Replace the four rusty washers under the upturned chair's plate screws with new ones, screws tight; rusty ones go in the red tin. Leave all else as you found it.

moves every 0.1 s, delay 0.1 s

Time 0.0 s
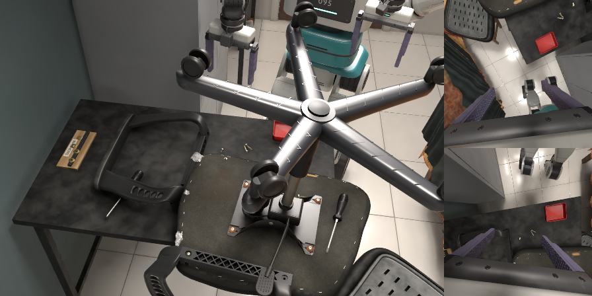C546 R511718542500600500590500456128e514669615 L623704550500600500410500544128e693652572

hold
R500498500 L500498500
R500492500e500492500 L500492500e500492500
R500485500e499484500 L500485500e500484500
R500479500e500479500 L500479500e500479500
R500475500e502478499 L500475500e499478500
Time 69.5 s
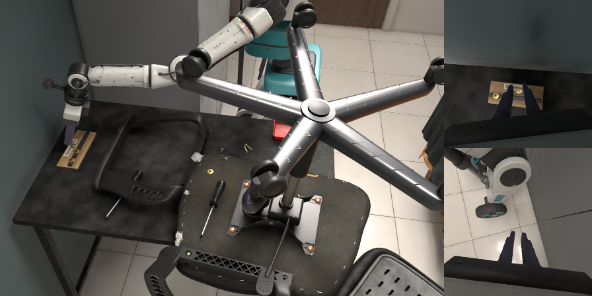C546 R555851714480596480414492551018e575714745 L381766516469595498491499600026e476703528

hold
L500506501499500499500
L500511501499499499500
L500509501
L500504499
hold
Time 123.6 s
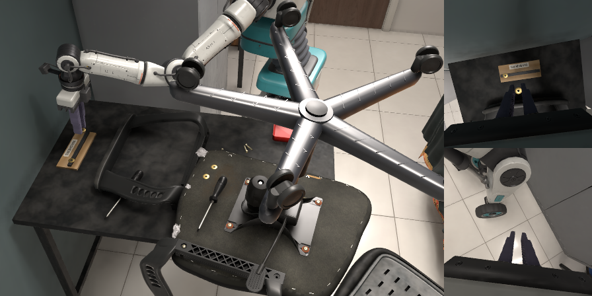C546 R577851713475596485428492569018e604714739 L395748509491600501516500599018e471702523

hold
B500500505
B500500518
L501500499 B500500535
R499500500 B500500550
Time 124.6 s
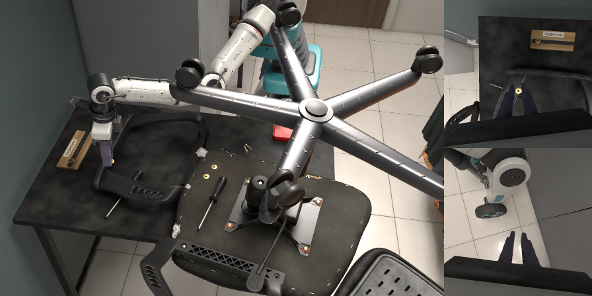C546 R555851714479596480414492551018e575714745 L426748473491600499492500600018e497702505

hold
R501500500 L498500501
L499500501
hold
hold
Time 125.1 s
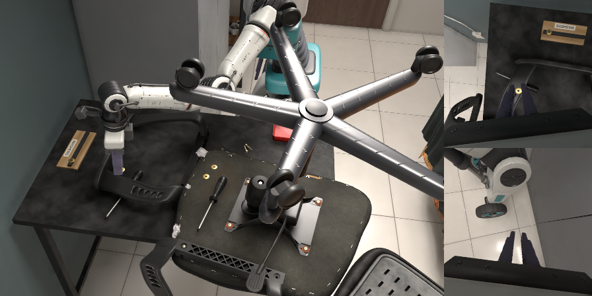C546 R551851713480596479412492547018e570714746 L432748468492600499488500599018e501702503

L509499503494499501500
L520498507489497503500
L528498510486497505500
L531498510485498506500
L534498509484500506500e551522498
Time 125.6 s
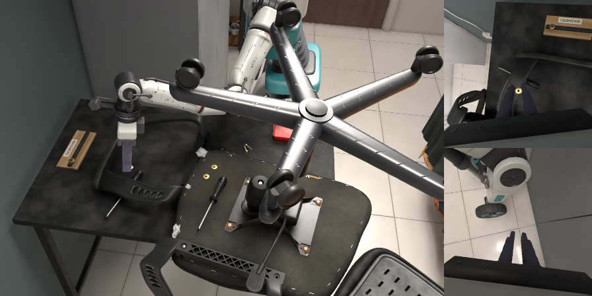C546 R551851713480596479412492547018e570714746 L441747471486597481484517597018e520714500

L538497509484501507500e555518500
L542496509485503508500e559519507
L545496507487505508500e563520516
L548496505489508507500
L550496503492510506500
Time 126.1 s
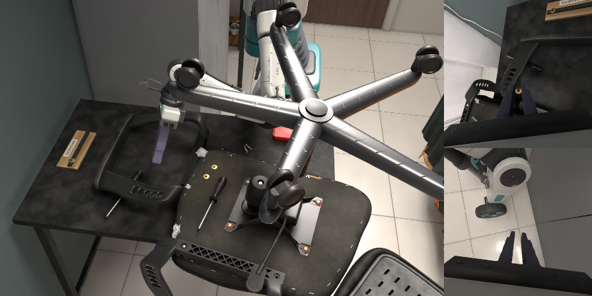C546 R551851714480596479412492547018e570714746 L461745476472586458484539591018e546722504

L551497501498512503500
L551499500502513499500
L545501499506513496500
L538502499509512493500
L531504499511511490500
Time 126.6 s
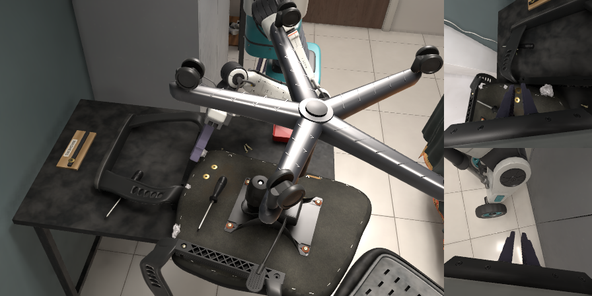C546 R551851713480596479412492547018e570714746 L490744477460585466506539592018e579723520

L525504498511509488500
L521505498511507486500
L518507499509506485500
L515508498507504484500
L513509498505503483500
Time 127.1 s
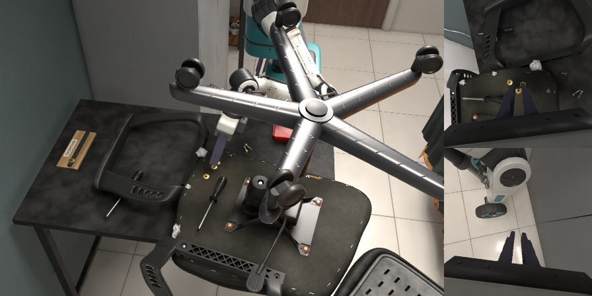C546 R551851713480596479412492547018e570714746 L503747476479597490527516595018e578714509

L509508499503502486500
L506506499501501489500
L503503499
hold
L500500500500500500500
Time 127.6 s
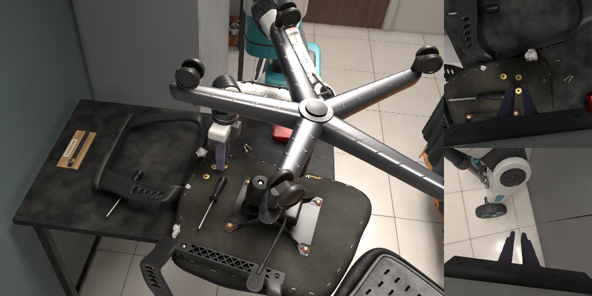C546 R551851713480596479412492547018e570714746 L506750476498600494532506595018e574709504

hold
L500501501
L500504502
L501508502
L500509501
L500507500
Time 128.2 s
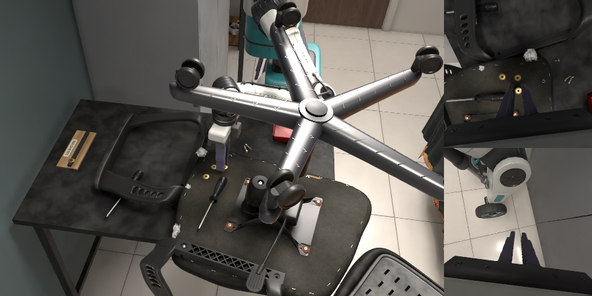C546 R551851713480596479412492547018e570714746 L506752476498600494532506595018e574710504

L500505500
L500503500
L500502500
hold
hold
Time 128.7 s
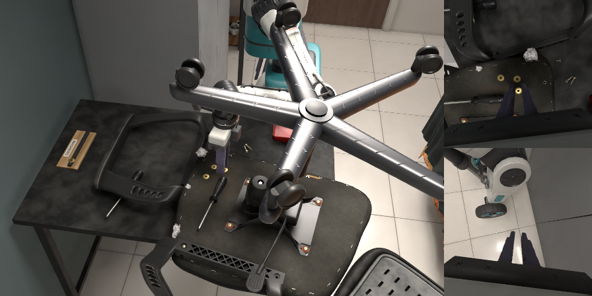C546 R551851713480596479412492547018e570714746 L506754476498600494532506595018e575710505

L500500500500500499508
hold
hold
hold
hold
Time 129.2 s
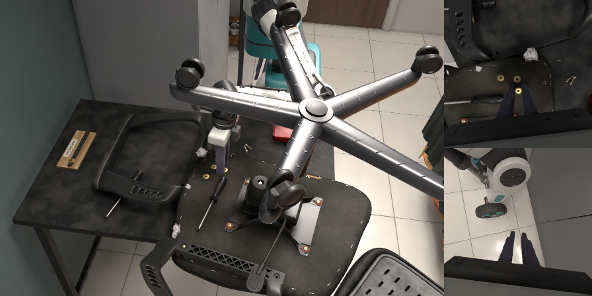C546 R551851713480596479412492547018e570714746 L506754476499600494532506595025e574710505

hold
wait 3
L500497500
L500493500
L500488500
L500486500499501501500
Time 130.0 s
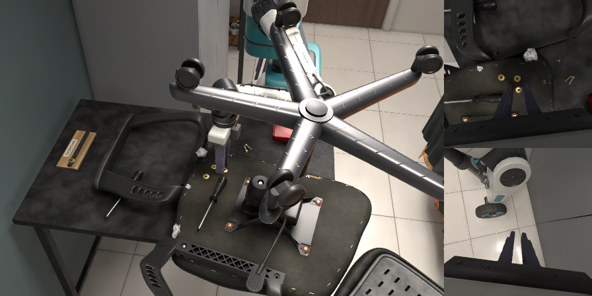C546 R551851713480596479412492547018e570714746 L506751476499600494532506595026e574709504

L500490498497501505500
L500496496495500509500
L498498495492500512500
L495497494491500513500
L492494493490498514500
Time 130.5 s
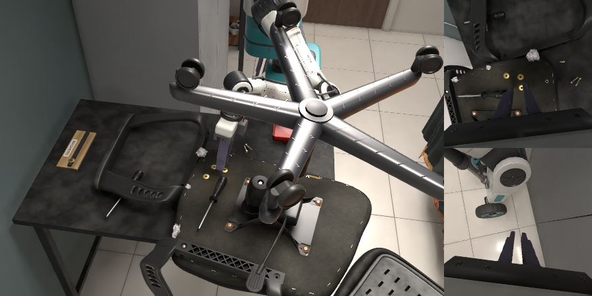C546 R551851713480596479412492547018e570714746 L506748475484597484531520593026e579713509

L490493493490497515500
L485492493490496514500
L480491493491494513500
L473492492492492513500
L467493490492490512500
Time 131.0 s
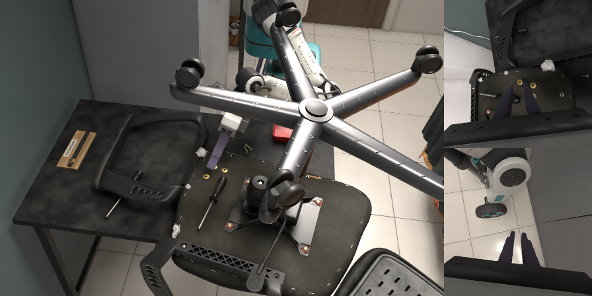C546 R551851713480596479412492547018e570714746 L496744470461584463512545589026e582722522

L460497488495487509500
L455501486498485506500
L454507485503485502500
L456511485506486499500
L461512484509487497500
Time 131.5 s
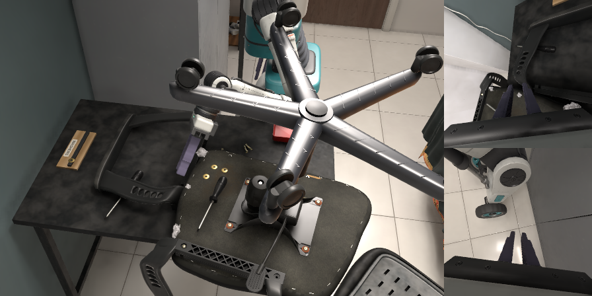C546 R551851713480596479412492547018e570714746 L472745462466581452485545588026e560726510

L467512484512489495500
L473511485514491494500
L478509486514493493500
L484504486515495493500
L490499486516496494500
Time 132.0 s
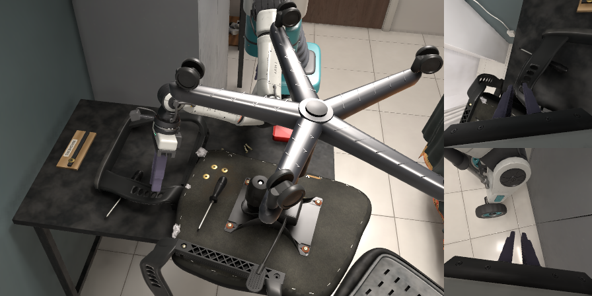C546 R551851713480596479412492547018e570714746 L458750453484594470474525593026e534715498

L495493486516498495500
L500488486516500495500
L503486489513500496500
L504488492510500498500
L503493495505501499500
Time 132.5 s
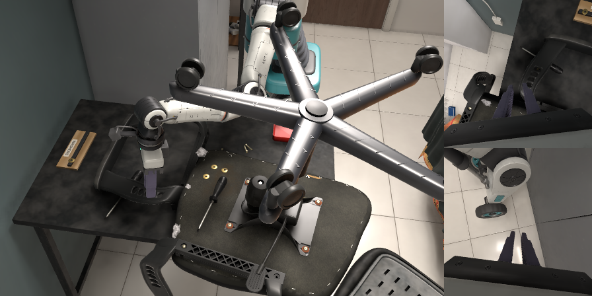C546 R551851713480596479412492547018e570714746 L458745447492600497473501596026e521698492

hold
hold
hold
hold
L500500500 B500500499
B500500493
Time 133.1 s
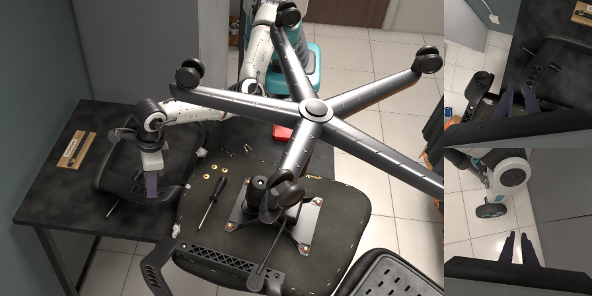C546 R551851713480596479412492547018e570714746 L458744446492600497474500596026e521697492

B500500479
L499500501 B500500464
R501500500 B500500450
L499500501 B500500440
R501500500 B500500434
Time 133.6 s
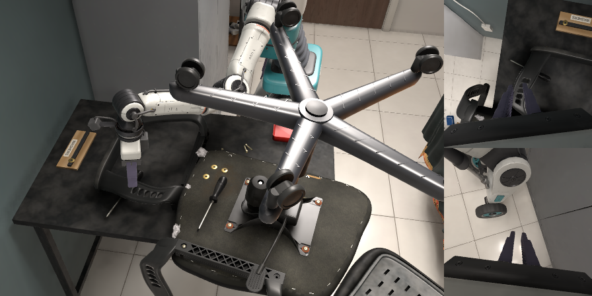C546 R561851714478596481417492556018e582714744 L441744458492600498484500599026e508697497

B500500432
B500500433
B500500438
B500500448
B500500460
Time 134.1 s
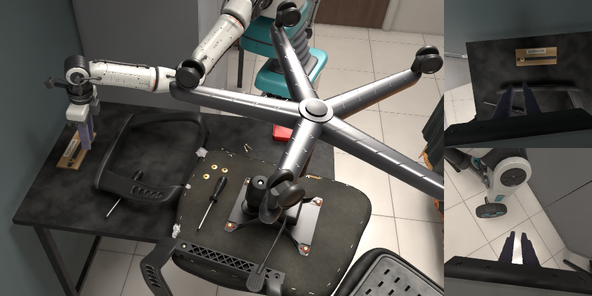C546 R586851710474596488436492576018e617714733 L401744496492600500511501599026e474697517

B500500475
R499500500 L500500499 B500500490
L501500498
hold
hold
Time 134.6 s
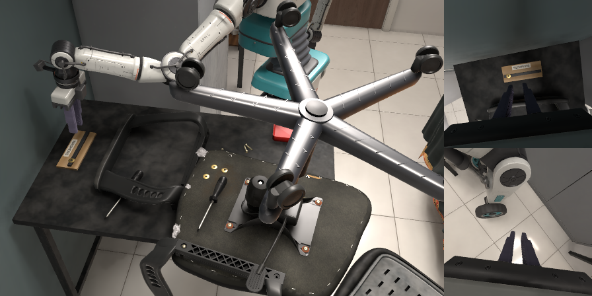C546 R592851709473596489441492580018e622714730 L394744506492600501517501599026e470697521

hold
R500500500 L494513495500500501500
L487528490501500503500
L482537487501500504500
L480538486501500504500
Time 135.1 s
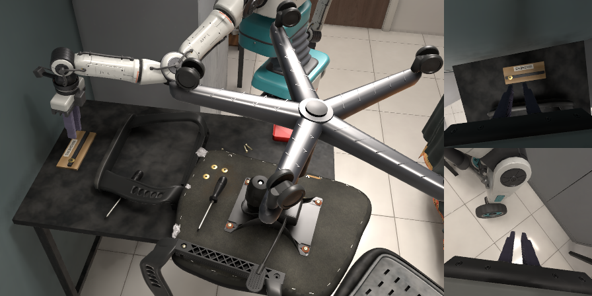C546 R592851708473596489441492580018e622714730 L390752503489599502517500599026e468698523

L483532488500499504500
L488523491500499503500
L493512495
hold
hold
